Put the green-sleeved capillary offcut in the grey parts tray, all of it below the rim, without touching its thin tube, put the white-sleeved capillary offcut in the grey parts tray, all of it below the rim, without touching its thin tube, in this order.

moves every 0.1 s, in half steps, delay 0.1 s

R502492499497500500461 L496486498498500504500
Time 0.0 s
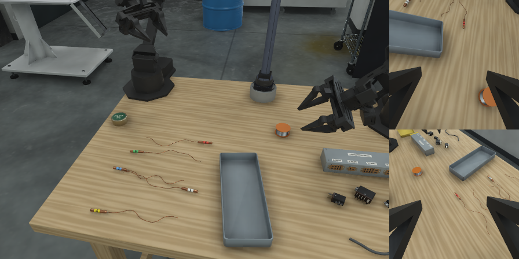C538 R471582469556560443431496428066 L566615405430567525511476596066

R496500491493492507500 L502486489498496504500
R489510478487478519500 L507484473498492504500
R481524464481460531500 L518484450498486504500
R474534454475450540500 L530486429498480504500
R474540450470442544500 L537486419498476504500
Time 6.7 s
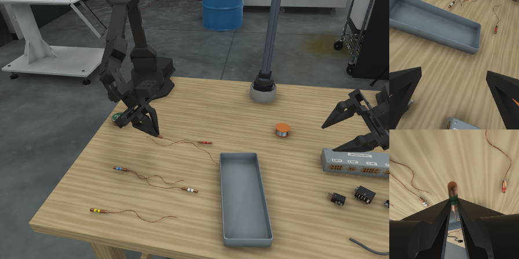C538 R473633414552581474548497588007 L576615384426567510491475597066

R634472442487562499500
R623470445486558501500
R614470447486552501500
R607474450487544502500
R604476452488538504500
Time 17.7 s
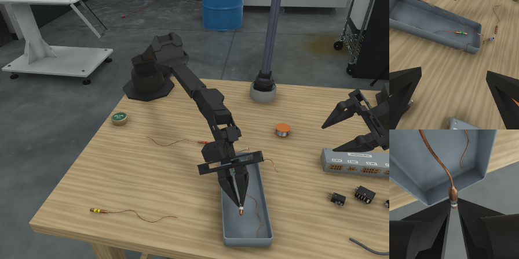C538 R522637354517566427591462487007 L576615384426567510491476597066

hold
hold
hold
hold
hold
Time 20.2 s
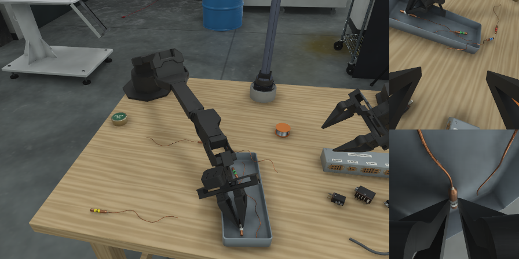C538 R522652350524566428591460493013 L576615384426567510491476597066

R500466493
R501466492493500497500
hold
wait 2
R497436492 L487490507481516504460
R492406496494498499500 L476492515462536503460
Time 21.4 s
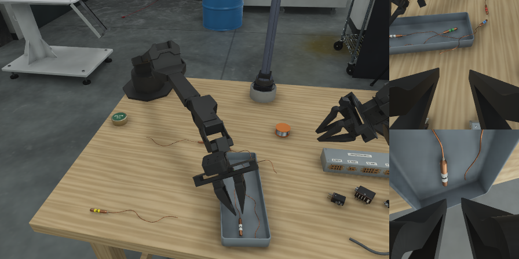C538 R520640353527570433595468504015 L571617389430571512526509596026

R462416560492436530500 L451502528429574505500
R464426563490434530500 L451502528429576505500
R464428563485434531500 L451500528430576506500
R464430563482434530500 L452500530432576505500
R463430561477434529500 L454502528433576507500
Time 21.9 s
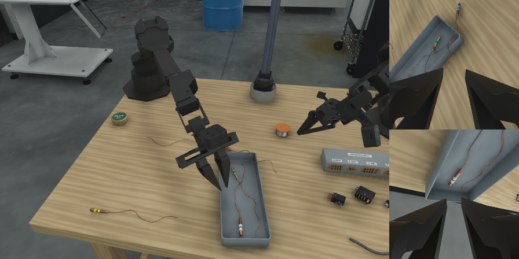C538 R512633365537577447587492549015 L563620396437576513569548554023

R463430561474434529500 L451502528433578507500
R463428561472434526500 L451502528433578507500
R463432564468436524500 L450500529433578507500
R463434564465436520500 L451498531433580507500
R461438563461436518500 L451498531433580507500
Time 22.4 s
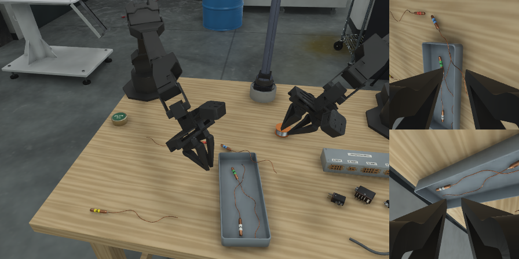C538 R505628378543579457551519584015 L555623402442581511579559485023

R462440560459436515500 L452498530436580507500
R463442559455438510500 L452498530436580507500
R466444559455438506500 L452498530436580507500
R470446554458444501500 L451498531436580507500
R474448549462450498500 L449498532438580506500
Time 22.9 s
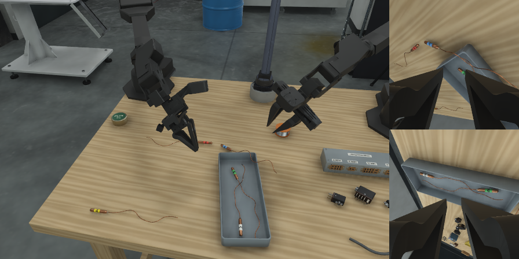C538 R498624391553575460502546589015 L547626409446584507549538422023

R477450544468458494500 L446500532436582504500
R481452539471464494500 L446502532436582504500
R487456527481478494500 L448506530436582504500
L450508526438580503500
R499464506492496496500 L450512524438580503500
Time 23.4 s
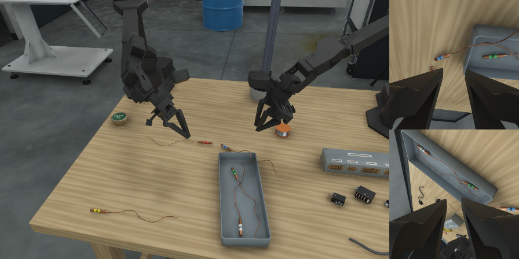C538 R493621399565567465476562575015 L538630416448585501493498400023

L450514519440578502500
R501468502 L453516517444572501500
L458516513451566501500
L463516510456558500500
L468514504461550501500
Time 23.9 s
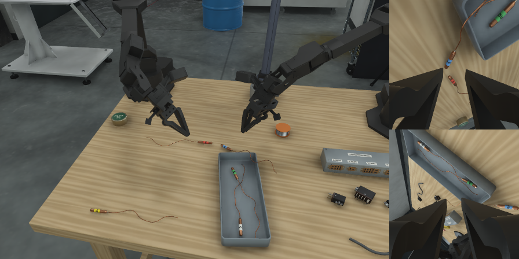C538 R493621400566567466475563574015 L531636420449586495443462427023

L474504502472534503500
L481494501
hold
hold
L479500498499504506500
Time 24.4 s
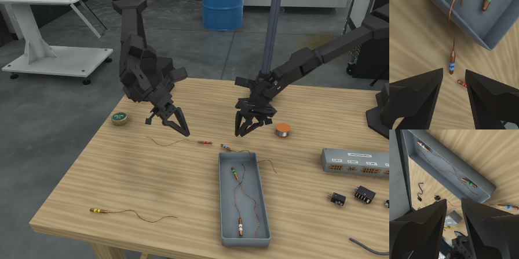C538 R493621400566567466475563574015 L528641421450586492428453449023

L469518498499506506500
L462530495
L461530494502504506500
L464524494
L466518495
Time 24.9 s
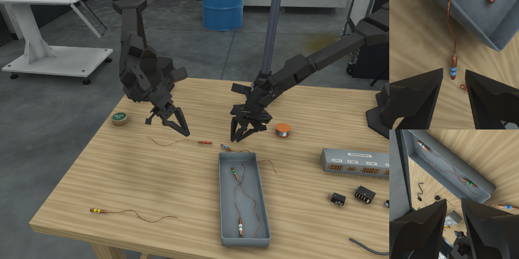C538 R493621400566567466475563574015 L525647421449586494426453452023

L471510494
L475502493
L479494495
hold
hold
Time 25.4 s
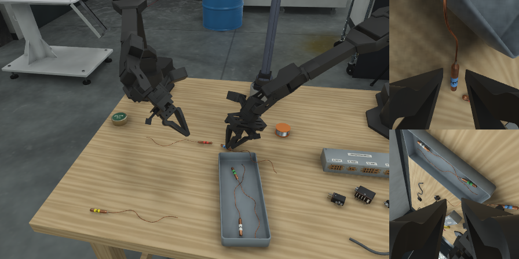C538 R493621400566567466475563574015 L521653421449586495426453452023

hold
L486482495499500506495
L486484495
L486484495499500506495
hold
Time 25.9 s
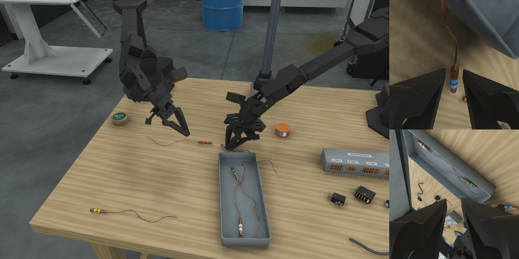C538 R493621400566567466475563574015 L521654420449586495426453452014

L486480495500498507496
L486480495
L486480495499498506497
L489482495499500506500
hold
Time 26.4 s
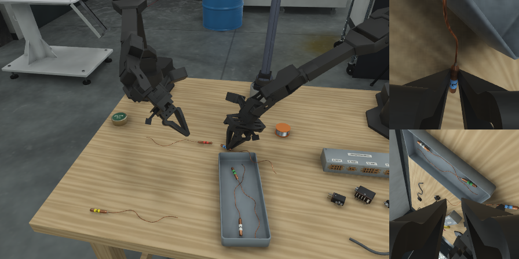C538 R493621400566567466475563574015 L521654420449586495426453452007

hold
R502480496496500498500
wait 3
R502480496496500498508 L491456494501492504500
L491432491503486500500
L496410488511474495500
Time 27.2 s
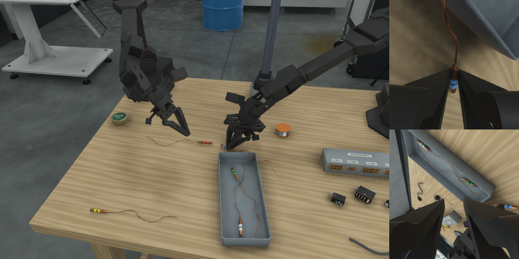C538 R493621400566567466475563574023 L521654420450586495426454450007

L499394488521466488500
L504392485528460484500
L508398480533458481500
L510414476540458481500
L510436476545458480500
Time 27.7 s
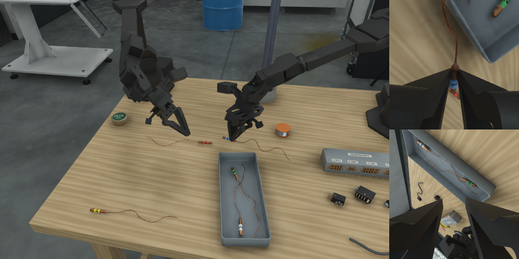C538 R493621400566567466475563574023 L523641418464593499437475427007

L512456479548460480500
L510460480549460482500
L508462484549460486500
L507464485552460490500
R506474501494502499500 L507466485551458492500
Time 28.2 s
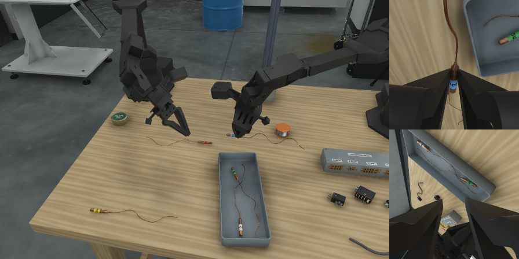C538 R493621400566567466475563574023 L526636415476594523460511409007

R515470507 L508466484551458495500
R527470513 L508466484552458500500
R540468518493500497500 L508466484553460501500
R552470521 L508468484554458503500
R560472521 L508464484554458506500
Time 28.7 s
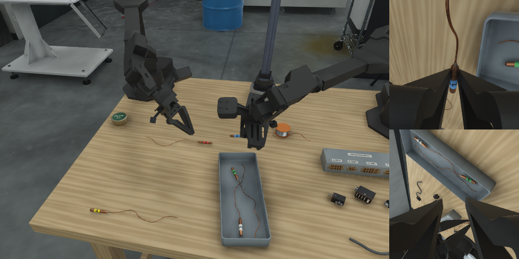C538 R497621402566567466475562574023 L528633412470583547489546412007

R568474522 L507460483553456511500
R572472524 L507448483549456516500
R571472523 L504438482546456519500
R567470521 L503436483541458519500
R560470518 L502440486536464519500
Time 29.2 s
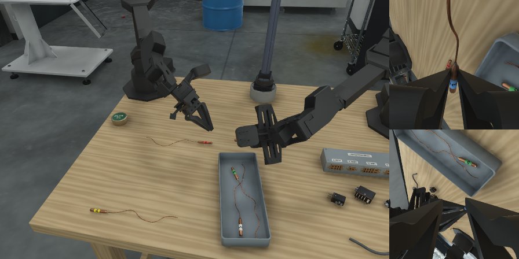C538 R510622407566567466475562574023 L531633409452562562511575435007

R553470516 L501444487529470519500
R542470514 L497446490517480517500
R530470510 L497450492
R516470505
hold
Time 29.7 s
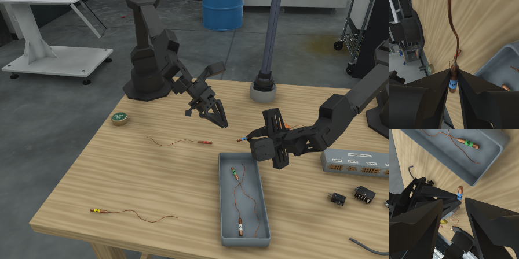C538 R519622410566567466475562574023 L532631407439548563516586451007

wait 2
R516484495496504495500
R532496489500506493500
R544510485503506493500
R550520484504504492500
R545516480501504494500
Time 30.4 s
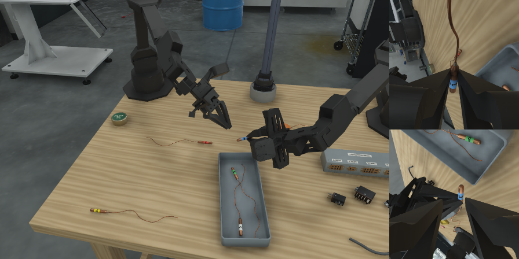C538 R522624409566566466477562575023 L532631407439547563516586451007

R538510480499504496500
R531504482
R527498486
R519492489
hold
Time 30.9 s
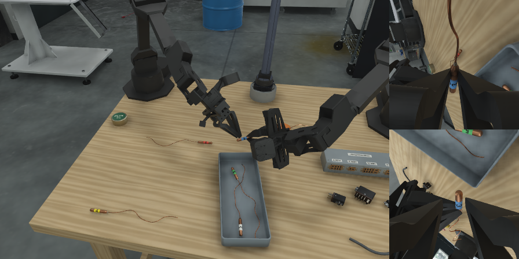C538 R529630407567567466479560577023 L532631407439547563516586451007

hold
hold
R507486493
R506490495
R506492495
hold
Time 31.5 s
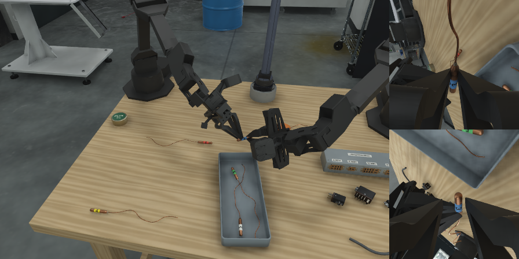C538 R529631407567566466479560577023 L532631407439547563516586451007

hold
hold
R501496504
R499498508
R499496508
